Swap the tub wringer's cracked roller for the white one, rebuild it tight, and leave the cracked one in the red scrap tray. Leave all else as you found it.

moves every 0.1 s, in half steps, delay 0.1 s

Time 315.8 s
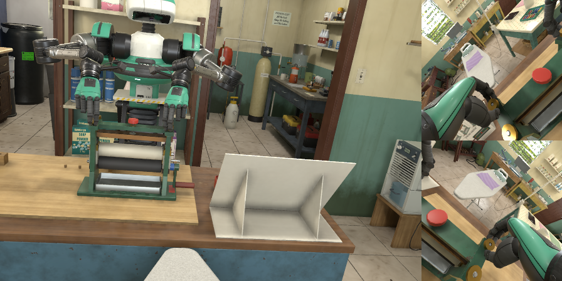C518 R412589537501600501495501400020t514528624i524564625m506562625r490541558l479540552e346548614 L475589544501600501536499593019t516470624i523437625m506436624r490460558l479460553e526556637

R504496499498604501500t504505499i499497499m500500499r499501499l500501499e585482472 L503498501499604503500
R504496499498592501500t503503499i500498499m500501500r499501500l500501500 L502498499498592501500t499489497i499505499m500506498r500499499l500499499
R503496498500580500500t501502500i500499500m500500501r500500501l500500501 L502498499498580501500t500496499i499502499m500502499r500499500l500499500
R503496501500568500500t500501500i500501500r501499500l500499500 L502498499498570501500t501500500i500499500m500499500r500500501l500500501
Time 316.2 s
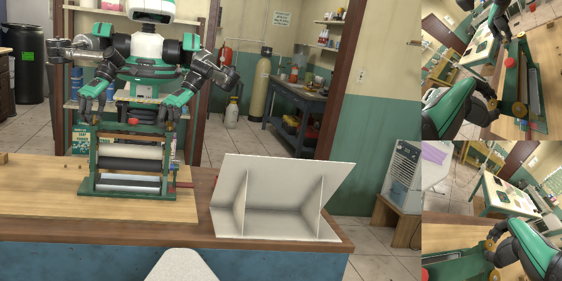C518 R412589537501600500436500423022t514527624i524564625m506564625r490542557l478541552e361546610 L475589544501600500585499553020t516471624i524436625m507435625r491459557l478459551e519556633

R500498500501544502500t500499500i500502500m500501500 L502498499499546503500t500501500i500499500m500499500r500501501l500501501
R500500500501520502500t501499500i500503500 L500498500t499502500i500499500m500498500
Rt501498500i500503500m500502499 L500498500500504500500t499502500i500498500m500498500
Rt501496500i500505500m500505500r500500501l501500501 Lt499505500i500495500m500495500r500500501
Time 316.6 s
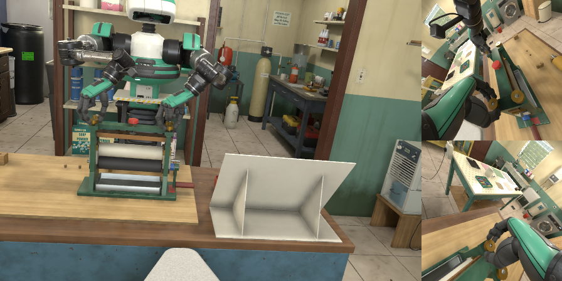C518 R413589536500600500422500437026t513525625i524567625m506565625r491541557l478540552e368546609 L476589544499600500594501534025t517473624i524434625m507433625r491460558l478460552e514554630

Rt501494500i500506500m500507500r500498503l501499503 Lt499506500i500493500m500495500r500500503l500500502
Rt501496500i500505500r499500505l500499503 L498500501i500495500m500496500r500501504l501502503
R501500502500498500500t501499500r499500504l500499505 L498500501500498500500l501501505
R501498502500480500500m500502501 L501500502500480500500t499501500r499499504
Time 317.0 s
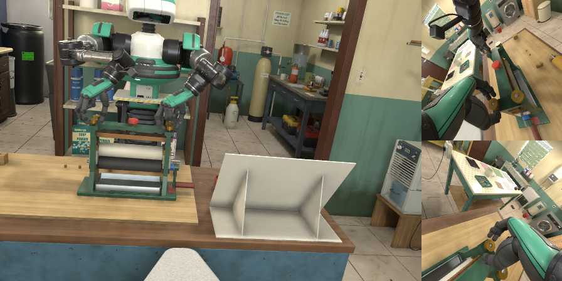C518 R413589537500600500422500437037t515520625i524573625m506572625r490540561l478539556e368546609 L475589544500600500594500535036t516479624i524427625m507428625r491461562l479461556e514554630

R500498500501454502500r500500502l500500503e451494506 L501500502500454500500r499499504l500500503e544510526
R498500501501424502500r500500502 L501500502500424500500
R498498501500402500500r500500502l500500502 L499498503500402500500l500500501
R497500502500390500500r500500502 L498500504500390500500r500500501l500500501e537520530
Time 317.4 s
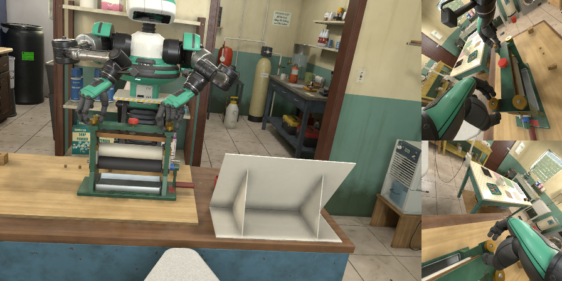C518 R413589537499600500450500413037t515521625i524573625m506573626r490540564l478539558e355546611 L476589544501600500575499566037t515479624i524427625m507428625r490460565l479461559e524556636

R498500501500386500500r500500502l501500501e414504529 L496496501499388503500
R498502501500388500500 L494498499499388503500
R499498498502390499500 L499498498500390500500
R499500498502392499500t500506500i500495500m500494500 L501500497500390500500t500496500i500504500m500504500
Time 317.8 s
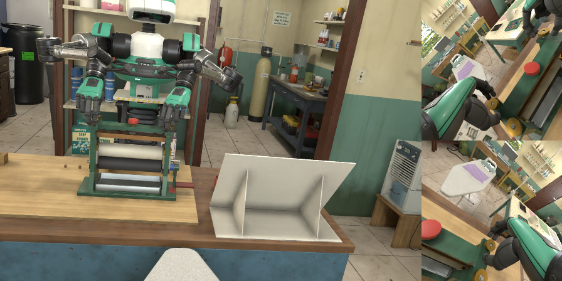C518 R413589537499600500524500403037t515521625i524573625m506573626r490540566l479539560e341547616 L475589544500600500509500600037t515479624i524427625m507428625r490460566l478461560e524557637

R498500497502394499500 L501500497500392500500
R499500498499398498500t500505500i500495500m500494500 L500500500502396499500i500504500m500504500
R500500500501406497500t500505500i500495500m500495500 L500500500503406498500t500497500i500504500m500504500
R500500500502414499500t500503499i500499500m500498499 L500498500502414499500i500504500m500504500
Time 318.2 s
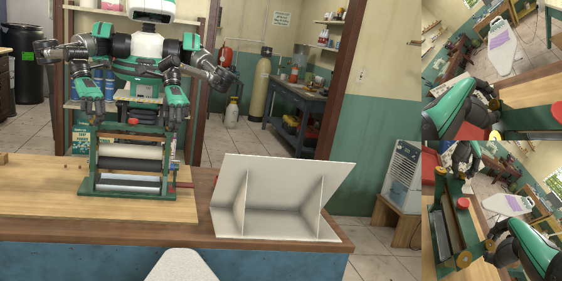C518 R412589537500600500586500449024t515527625i524567625m506566626r490540566l479539560e344550615 L476589544499600499435500576027t515475624i524432625m507433625r490460566l478461560e512557629

R500500500500424500500t501510498i499496499m500495498r500501498l500500498 L500500500502424499500t500497500i500503500
R503500501500442500500t501516495i499492498m500492497r500500497l500500497 L499500503502440499500t500499500i499500500m500499500
R503498501500488500500t501519494i499491497m500491496r500500497l501500497 L499500503503488498500t501493498i499502499m500502499r500500498l501500499
R502498499500538500500t500519494i499491498m500491497r500500497l501501497e462498511 L501498502502538499500t502486496i499505498m499505498r500500497l501500497e537500511
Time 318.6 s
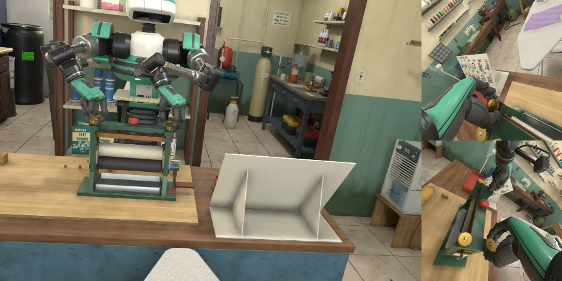C518 R412589537500600500599500485020t516529624i523565625m506564625r490540564l479539558e353550612 L475589544500600499411500546024t515474624i523435625m507434625r490460566l478461560e501556625

R500498500498578501500r500500497 L504500502502576499500t502481495i499509498m499509497r500500497
R501496502497596499500t500512497i499495499m500495499r500500497l500500498 L504498502500594500500t501483495r500500497l501500497
R503498501499602498500r500500497l500500498 L504500502500602500500t499484495r500500497
R502498499499602498500t501510497l500500498 L504500502500604500500m500508497r500500497l501499498e577502542
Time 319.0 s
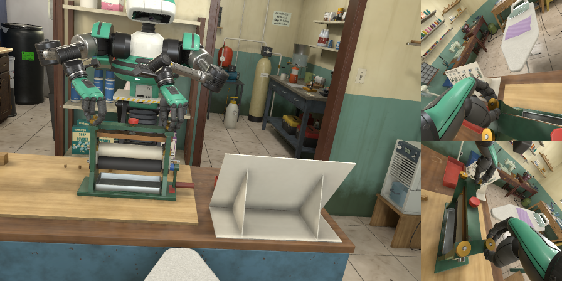C518 R412589537499600500572501431020t515529624i524565625m507564625r490540560l479540554e341549616 L475589544500600500453500588019t517471623i523437625m506436624r490460562l479461556e516558632

R502498499499606498500t501509498i499497499m499496498r500501498l500501498 L504500502500608500500r500500497l500500498
R503496501499614498500t501507498i499498499l500501498 L506500501501614502500l500500498
R503496498499618498500t501506499m500498499 L504500499501618502500t498484495r500499497l500500498
R503496498499618498500r499502499l500501500 L504500499501618502500
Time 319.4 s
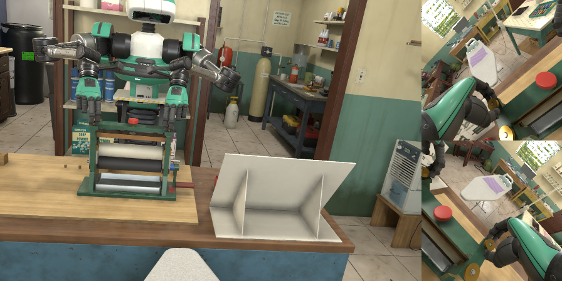C518 R412589537500600501515500401021t514529624i524565625m506564625r490541558l479541552e344546615 L475589544501600501517499599019t517470623i523437625m506436624r490460559l479461553e525558637

R502496499498610501500t502510497i500497499m500496498 L504500499498610501500
R502498499498598501500t503511497l500501500 L503498498498598501500t498485496r500499499l500499499
R502496499501584502500t502506499i500499500m500498500 L503498498499584503500t499492498i500504499m500504499
R502496499501574502500t501500500i499500500m500500501r500499500l500499500e580492487 L503500498499574503500t500499500i500501500m500501500r500501500l500500501
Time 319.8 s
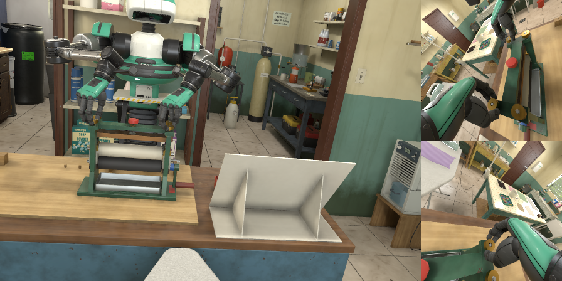C518 R412589537501600499441500419021t513528624i524565625m506564625r490543557l478542552e359547610 L475589544501600500582499558020t516471624i523437625m506436625r490459557l479460552e520557634

R502498499501546502500t500499500i499501500m500501500 L502500496499546503500t500501500i500499500m500499500r500501501l500501501
R502500499501498502500t501498500i500502500m500502500 L501500497500498500500t500501500i500498500m500499500
R501502502503448501500t501498500i500503500m500503500 L500500500500448500500t499501500i500498500m500498500
R499500503503412501500t501498500i500503500m500503500e414500515 L499500503500412500500t499502500i499498500m500497500
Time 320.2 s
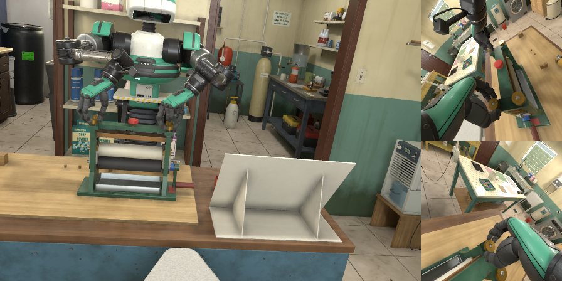C518 R413589536500600500432500426025t513525624i523566625m506566625r490541557l478541552e362546610 L476589544500600500587500548024t517473624i524434625m506434625r490460558l478461553e519556633

R498500504501394502500t501494500i500506500m500507500r500500502l501500502 L498498504500394500500t499506500i499494500m500494500r500500502l501500502
R497500502501386502500t501495500r500499504 L497498502501388502500i500493500r500500504e523518520
R498498501502386499500t501497500l501499505 L497496499499388503500t499504500m500496500r500501504l500500504
R497500499502388499500r500498504l500499503 L499500498500388500500i500498500r500500502
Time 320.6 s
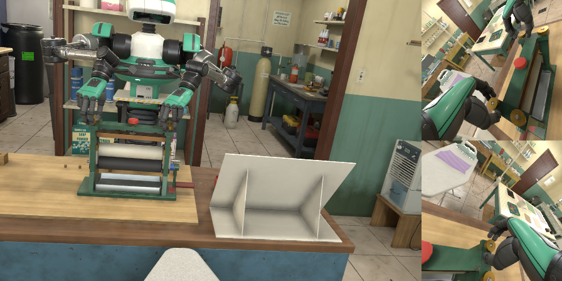C518 R413589537499600501507501400037t515520624i523572625m506573625r490541561l479540555e345546615 L476589544500600500525500597036t516478624i524426625m506428625r491460561l479461555e525560638

R499502498500390500500t500505500i500499501m500497500r500500505l500499505 L499500498500390500500t499497500i500503500m500502500r500500505l500500504
R499500498500392500500t500506500i500497501m500495500 L499498498500392500500t499495500i500505500m500504500
R499498498502396499500t500506500i500496500m500495500 L499500498500394500500i500505500m500504500
R500500500502402499500t500505500i500494500m500495500r500500501 L500500500502402499500t500496500i500505500m500504500
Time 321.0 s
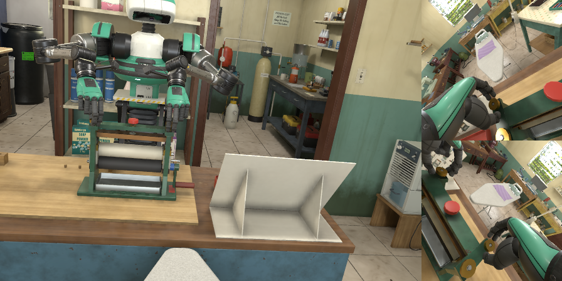C518 R413589537499600500566501425030t515525624i523571626m506569625r490540565l478539559e341549616 L476589544499600499462501592030t515475624i523430625m506431625r491460566l479461559e516560632

R503500501502410499500t500502500i500498500m500499500 L498500501502410499500t500502500i500505500m500504500e424484462
R503500501502420499500t501507498i500495499m500496499r500500499l501500499 L498500501503420501500t501498500i500501500m501500500
R502500499502430499500t501514496i499493498m500493497r500500497l501500497 L500500500504428499500t501490498i500504499m500504499r499499498l500500499
R500500500500468500500t501520493i499491497m500491496 L501500502503468498500t502482496i499507498m500507498r500500497l501500497
